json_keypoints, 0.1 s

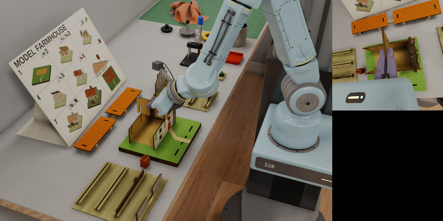R 278 -407 119, -1 -79 -62, -100 1 0, 3. Base. Camera 1222 25 838, -75 -31 -58, -38 93 0
{"arm": {"points": [279.1, -312.5, 193.2, 289.5, -406.8, 118.8, 266.9, -406.6, 118.9]}, "base": [0.0, 0.0, 0.000]}

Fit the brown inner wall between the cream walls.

{"arm": {"points": [279.2, -312.5, 189.1, 288.2, -406.8, 114.8, 268.2, -406.6, 114.9]}}
